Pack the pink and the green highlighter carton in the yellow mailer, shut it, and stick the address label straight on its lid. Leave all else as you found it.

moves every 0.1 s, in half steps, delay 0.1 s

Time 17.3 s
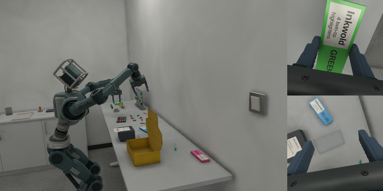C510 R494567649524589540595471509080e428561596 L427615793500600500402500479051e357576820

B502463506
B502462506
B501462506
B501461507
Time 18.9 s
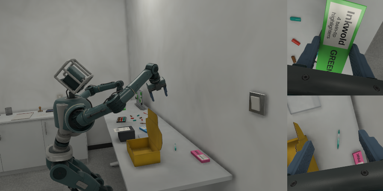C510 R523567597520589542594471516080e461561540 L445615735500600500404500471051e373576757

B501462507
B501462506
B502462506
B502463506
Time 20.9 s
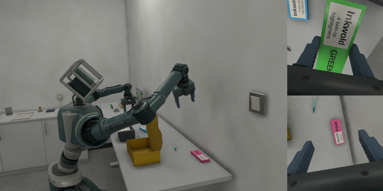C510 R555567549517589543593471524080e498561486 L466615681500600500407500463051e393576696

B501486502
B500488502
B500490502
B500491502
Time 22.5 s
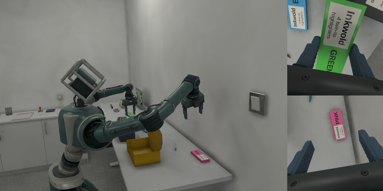C510 R564585543509591541595479525080e506567479 L469615674500600500407500462051e396576687

R524596501497500514500
R524596501497500512500
R524598503495500512500e513524521
R521596509497500510500e517528525
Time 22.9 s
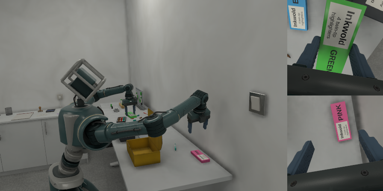C510 R570606543500592539596490525080e509574482 L469615674500600500407500462051e396576687

R517592515498500508500e515534525
R513588519498500506500e513532525
R509576521
R505552516500500502500
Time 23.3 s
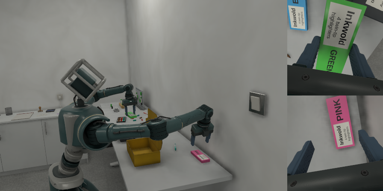C510 R573626547494593537597496526080e513581487 L469615674500600500407500462051e396576687

R501532512
R502514506
hold
R500500500
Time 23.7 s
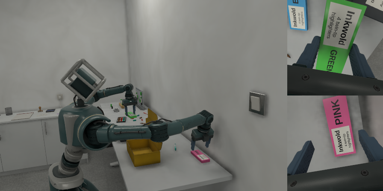C510 R574632549493593537597497525080e514584490 L469615674500600500407500462051e396576687

hold
R500502500500500500492
R502510504
R504520508500500500494
R505536516
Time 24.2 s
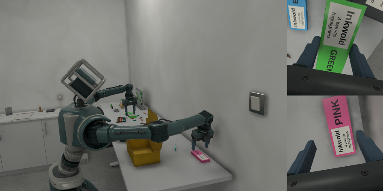C510 R574633549493593537597497525072e514585490 L469615674500600500407500462051e396576687

R505548520
R501550520
R499544518
R499530512
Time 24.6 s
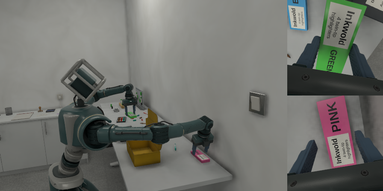C510 R575642553493593537597497526068e515589494 L469615674500600500407500462051e396576687

R500516506
R500506502
hold
hold
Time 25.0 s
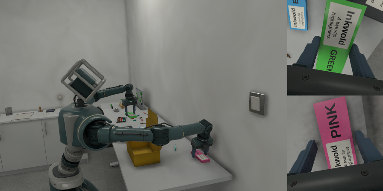C510 R575647555493593537597497525068e515591495 L469615674500600500407500462051e396576687

R500500500500500500482
hold
hold
hold
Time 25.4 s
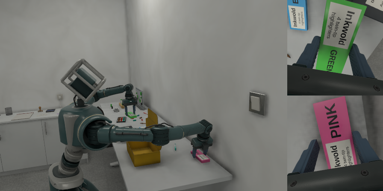C510 R575647555494593537597497525056e515591495 L469615674500600500407500462051e396576687

hold
hold
R498486500
R494468498
R488442497
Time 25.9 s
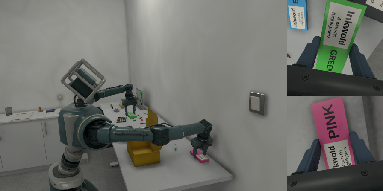C510 R575646555493593537597497525051e515590495 L469615674500600500407500462051e396576687

R480422497500500502500
R472412500500502504500
R468418504500502504500
R472440504
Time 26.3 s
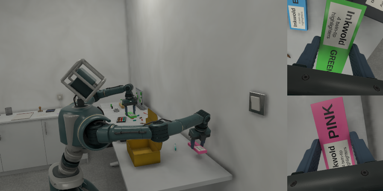C510 R570630555492593537597498525051e514584491 L469615674500600500407500462051e396576687

R480464505498500502500e496478496
R490484501e498484500
R498496502500500502500
R500500500
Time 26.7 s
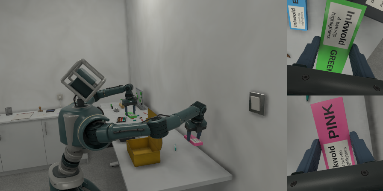C510 R565621555491593536597499525051e513579489 L469615674500600500407500462051e396576687

hold
B499499500
B493496497
B481491492
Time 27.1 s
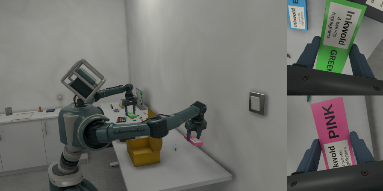C510 R565621555491593536597500525051e513579489 L469615674500600500407500462051e396576687

B468484486
B457479481
B450475478
B448474478
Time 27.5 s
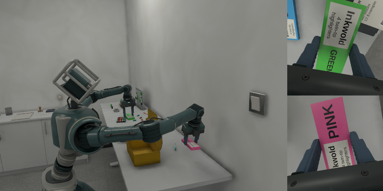C510 R557621538492593536598500521051e502579473 L466616660500600500406500466051e393576676

B450475478
B455478480
B464482484
B476488490
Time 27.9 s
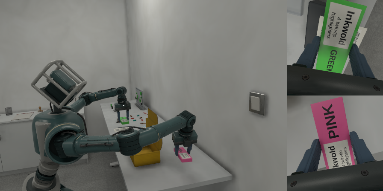C510 R541621507495593537599500514051e482579447 L458615635500600500404500472051e387576657

B489495495
hold
hold
hold
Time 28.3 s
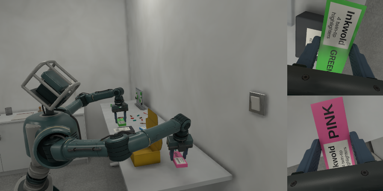C510 R535621499496593537599500512051e475579439 L455615628500600500403500474051e384576651

R500500498
hold
hold
R490494499500498500500 L505500490
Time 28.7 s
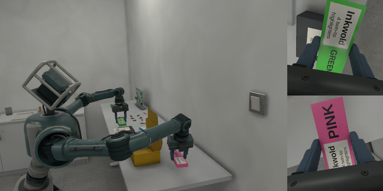C510 R536621499495593537599500512051e475579440 L455615629500600500403500474051e384576651

R476486497500496500500 L514502475
R454480493500492500500 L525504453
R432480492500490500500 L534506438
R414484491502492500500 L541508424
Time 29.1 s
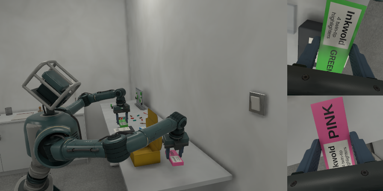C510 R528618498494593537599500517051e473578436 L459616621500600500403500474051e388575650

R402490490502494500500 L545508415e566488468
R398494490500494502500 L547508413e568486462
R400496490500492502500 L545508413e567490458
R406498490 L545510413e569494452
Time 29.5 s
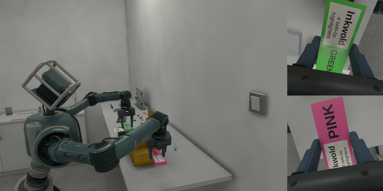C510 R507617496492593536598500522051e465579422 L469618603500600500403500474051e403573643

R416498491500496502500 L547510413e567496448
R438498494500496502500 L547508413e564496444
R462500498 L547512415e560498440
R482500499 L545520417
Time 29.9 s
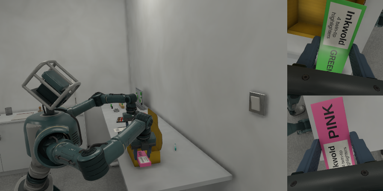C510 R491617495491593536597500525051e457581414 L479620583500600500403500474051e417572631

R494498500502498500500 L541528422
L534546436
R500500500 L527564454
L516578473e519532479
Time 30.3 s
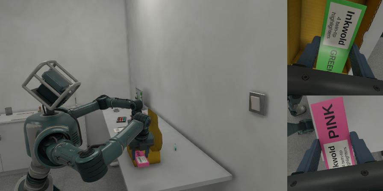C510 R490616494491593537597500525051e456581413 L487629568499600500403499474051e429575618

L509582487
L502572494
L500556500
L500534502
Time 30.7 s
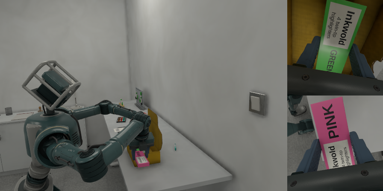C510 R490616494491593537597500526051e456581413 L488645565500600500403500474051e432583615

L500518500500500500511
L500508500
hold
hold
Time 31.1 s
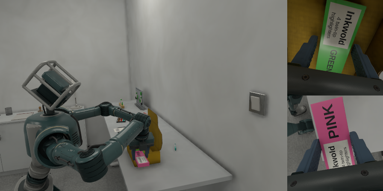C510 R490616494491593537597500526051e456581413 L488649565500600500403500474062e432586615

hold
hold
R499500512 L500486500
R500502530 L500468500
R499504554 L500442500
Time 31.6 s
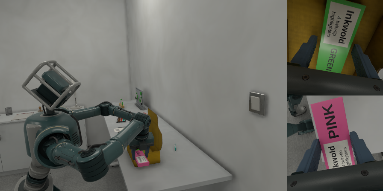C510 R490617496491593537597500526051e457581413 L488647565500600500403500474062e432585615

R498506574e541480547 L498420504500500500478e492456502
R497508590e548476561 L495406514498500498500e488448507
R498508600 L492404526
R498508604 L487414545494500500500
